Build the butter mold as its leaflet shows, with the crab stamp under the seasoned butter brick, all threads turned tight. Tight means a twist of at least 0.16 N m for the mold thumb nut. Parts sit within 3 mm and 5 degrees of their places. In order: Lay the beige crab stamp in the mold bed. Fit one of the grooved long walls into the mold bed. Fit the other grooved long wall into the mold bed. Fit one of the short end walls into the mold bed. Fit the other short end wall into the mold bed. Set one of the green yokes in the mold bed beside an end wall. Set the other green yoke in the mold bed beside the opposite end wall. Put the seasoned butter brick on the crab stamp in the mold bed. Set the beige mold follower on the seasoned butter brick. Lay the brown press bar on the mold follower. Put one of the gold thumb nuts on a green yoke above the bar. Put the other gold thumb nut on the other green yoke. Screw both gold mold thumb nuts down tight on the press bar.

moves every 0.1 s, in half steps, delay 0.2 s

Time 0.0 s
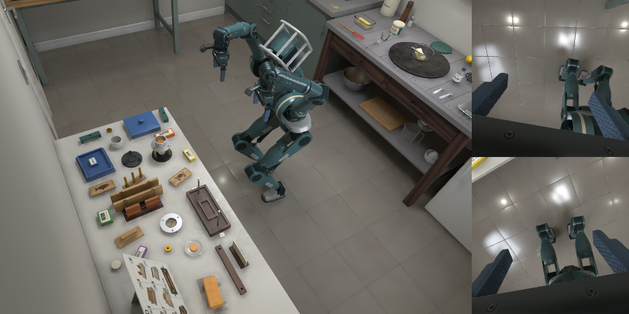C550 R498775619500600500467500594110e532747680 L546768544501600501468499595110e611747558

hold
R500496500 L500496500
R500488500e500488500 L500486500e500488500
R500476500e500472500 L500474500e500472500
R500462500e500460500 L500464500e500462500
R500452500e500460497 L500454500e499456501
R500448500e497460494 L500446500e494454503
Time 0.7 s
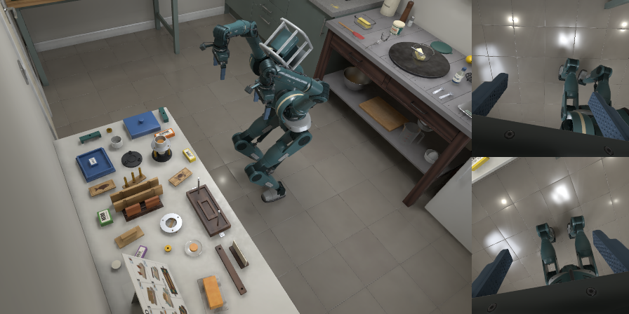C550 R498771619500600500467500594110e532744680 L546763544501600501468499595110e610744558

R500452500e499460499 L500452500e497456503
R500458500e500458500 L500458500e500458500
R500460500e500458500 L500460500e501460499
R500458500e500458500 L500458500e500458500
R500460500e500460500 L500460500e500460500
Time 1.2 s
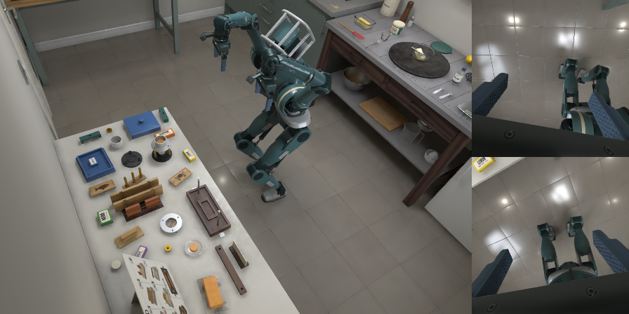C550 R498758619501600500467500594110e532733679 L546751544500600501468499595110e610733559

R500460500e500460500 L500460500e500460500
R500460500e500460500 L500460500e500460500
R500460500e500458500 L500462500e501460499
R500462500e500458500 L500462500e501460499
R500460500e500458500 L500460500e500460500
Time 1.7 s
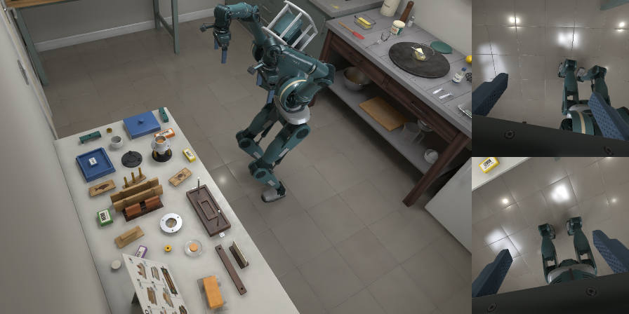C550 R498746619500600500467500594110e532722679 L546739544500600501468499595110e610722559

R500460500e500460500 L500460500e500460500
R500462500e500458503 L500462500e501460499
R500472500e501456507 L500472500e507462496
R500484500e500470506 L500484500e506476497
L500496500
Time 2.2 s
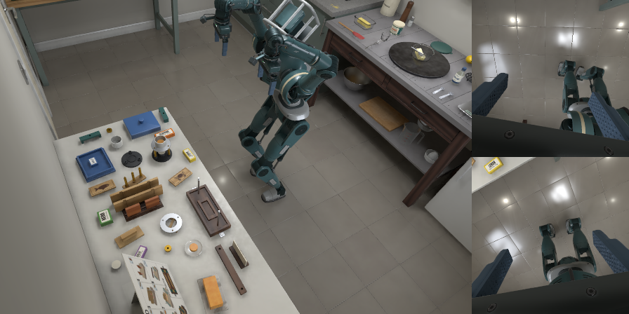C550 R498736619500600500467500594110e532711679 L546729544501600501468499595110e610711559

hold
hold
hold
hold
B501501500
B503504501
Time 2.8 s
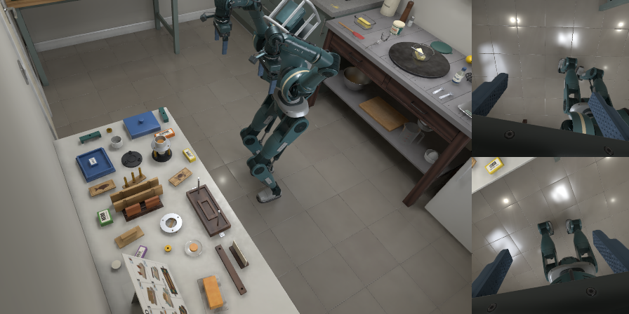C550 R498735619500600500467500594110e532707680 L546728544501600501468499595110e611708558

R499500499 B506507502
B508510502
B510513503
B512515504
B514518504
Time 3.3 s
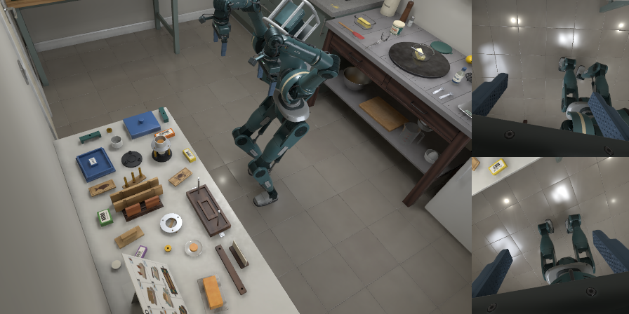C550 R497735614500600500467500594110e531707677 L545728540501600501468499595110e610708555

B516520504
B518523505
B520525506
B522528507
B523529507
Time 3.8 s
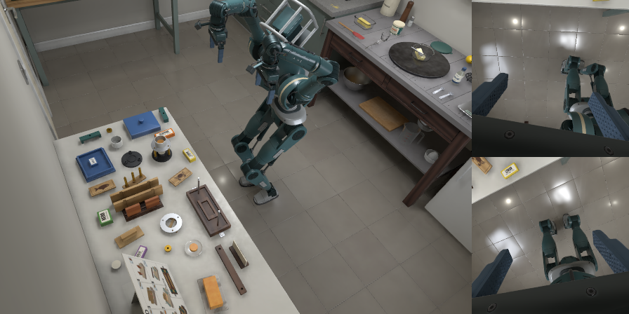C550 R493735600500600500465501594110e526707664 L542728526500600501466500594110e607708543

B525531507
B526533507
B528535508
B529536508
B530537509
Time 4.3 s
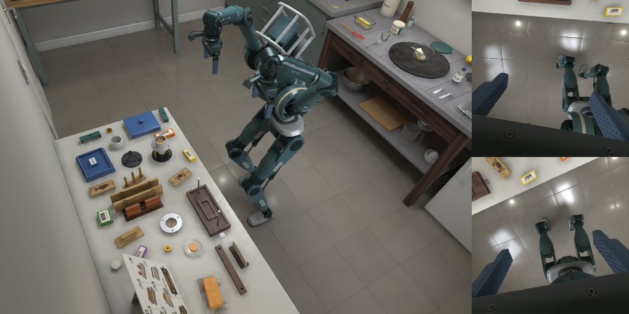C550 R487735577500600500463501593110e519707642 L539728505500600501464500593110e603708524

B530538509
B530539509
B531540509
B532540509
B532541509
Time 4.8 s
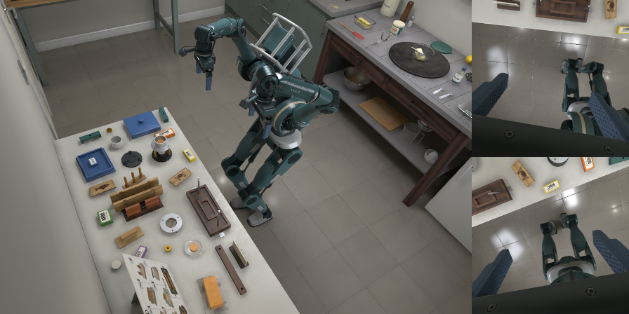C550 R481735549500600500460500591110e511707615 L535728478500600501460499592110e599708500

B532541509
B532540510
B532540510
B531539509
B530539508
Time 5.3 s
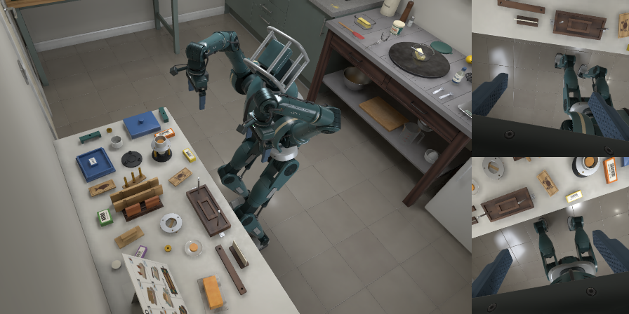C550 R476735519500600500456500590110e503707586 L532728450500600501457499590110e595708474

B529537508
B529536509
B528535508
B526533508
B525532507
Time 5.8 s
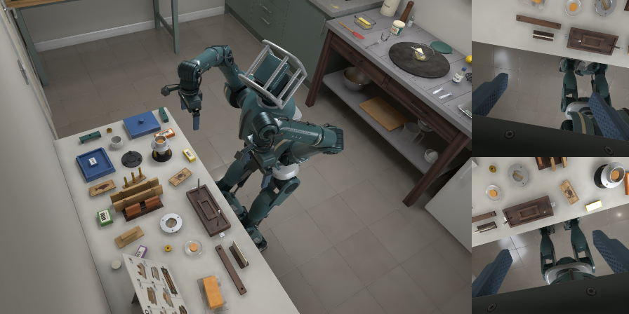C550 R472735490501600500453500589110e497707558 L531728423500600501454499589110e593708450

B524530507
B522528506
B520525506
B519523505
B517521505
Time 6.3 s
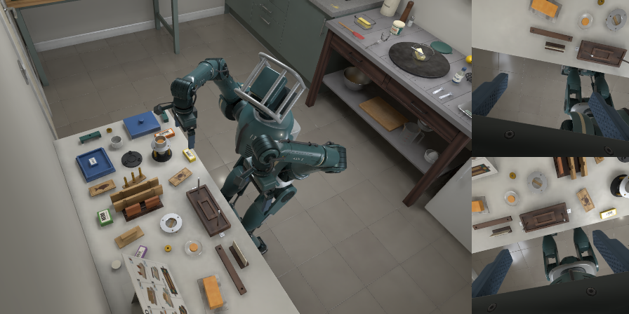C550 R470735468501600500451500587110e493707536 L530728402500600501452499588110e591708429

B514518504
B512516504
B510513503
B508510503
B506507502
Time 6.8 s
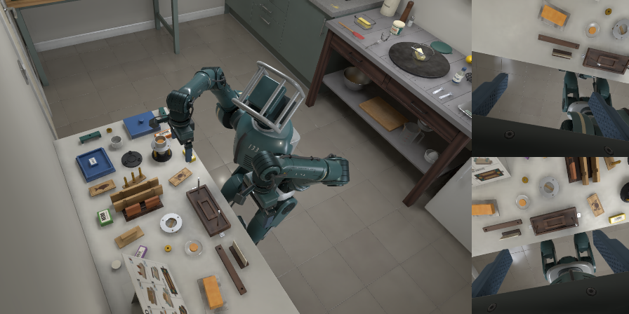C550 R468735453501600500450500586110e490707521 L530728389500600501451499587110e591708416

B504505501
hold
hold
hold
hold
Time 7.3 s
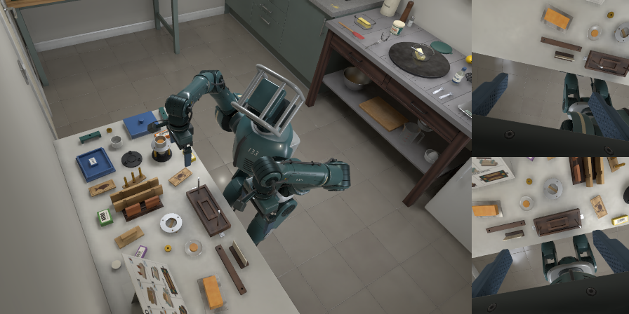C550 R468735449501600500449500586110e489707516 L530728385500600501450499587110e590708412

hold
hold
R499500501
R494506505501500499500
R487514512503500497500
R478524520506502495500
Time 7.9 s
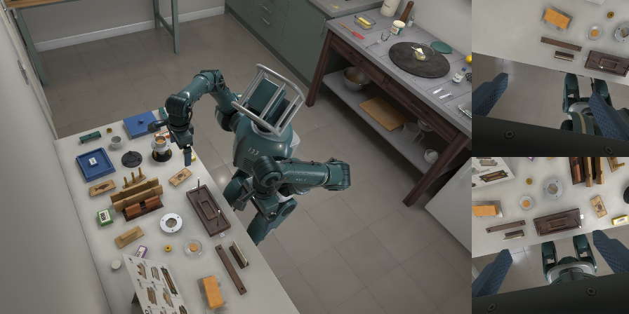C550 R468735450501600500449500586110e489707516 L530728385500600501450499587110e591708412

R470534530507502493500e461506525
R466544540508500490500e449508536
R462554548509498489500e444512543
R462562556512498489500e440516547
R465570562512496489500e434524555
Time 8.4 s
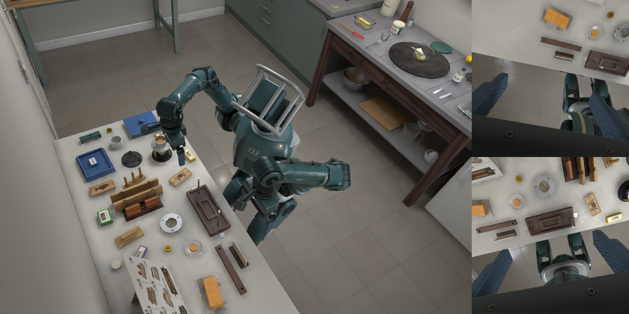C550 R462743456506600505450499587110e481708522 L530728385500600501450499587110e591708412

R467578568510494491500e432530562
R473582574509492492500e430538569
R478582577506490492500e434546573
R485584579505486493500e438552578
R492584578502486496500e444558581
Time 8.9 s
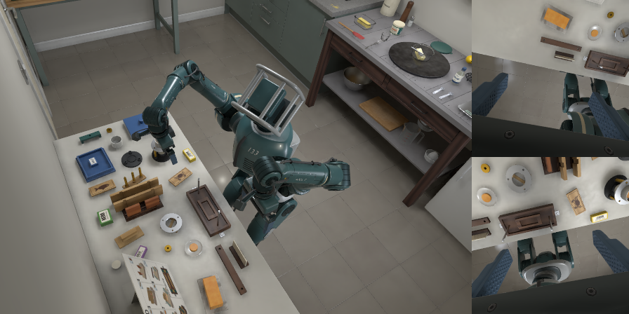C550 R452762473514598515446495584110e464715537 L530728385500600501450499587110e591708412

R499582576499486499500e452562584
R507578575494486500500e462566586
R512572570491486502500e473566587
R514566566491486505500e482568584
R517558560490488507500e491564576
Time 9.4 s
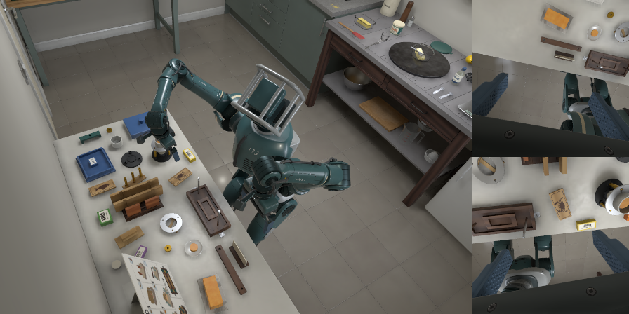C550 R450784494515597517436497576110e450731560 L530728385500600501450499587110e591708412

R520554555488490508500e500560574
R521546546488492508500e506552565
R521538541490492507500e510546556
R520532533491494508500e512540551
R517524528493496507500e512532540
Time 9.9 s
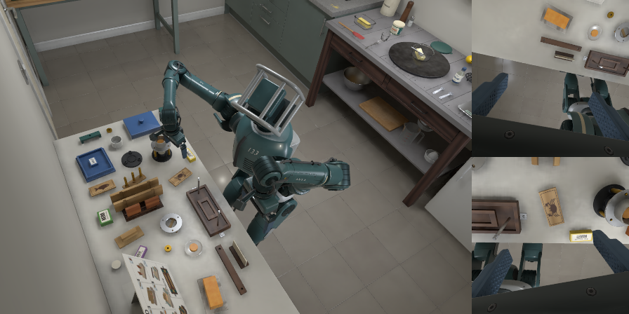C550 R455800510507599507428500570110e448748581 L530728386500600501450499587110e590708412

R513518520494496505500e511524533
R511514515496498504500e509520524
R505508509497500503500e506510513
hold
hold
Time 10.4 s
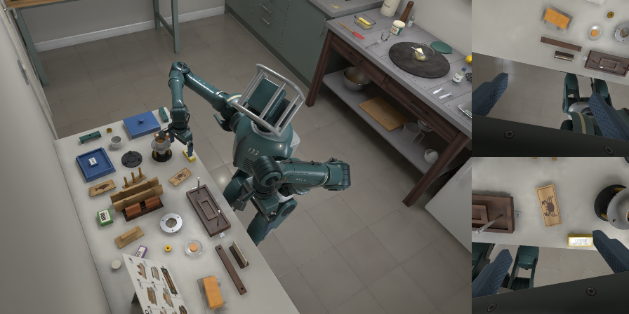C550 R459807517500600501425500567110e451756591 L530728385500600501450499587110e591708412

R500542500500500500478
R501584501500498500469
R501600501
R501596499500500500476
R503590500e492528497
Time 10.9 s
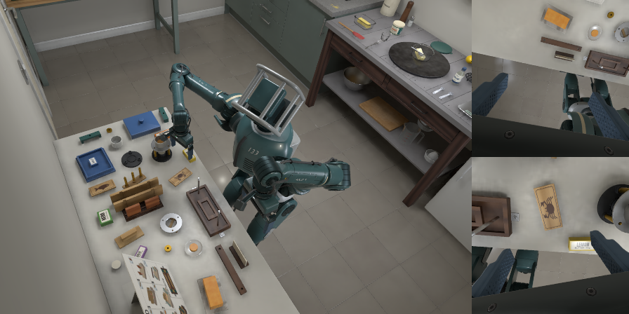C550 R459816517500600500425500566100e451760592 L530728385500600501450499587110e591708412

R501588501e492524491
R500584500
R500578500
R501548501
hold
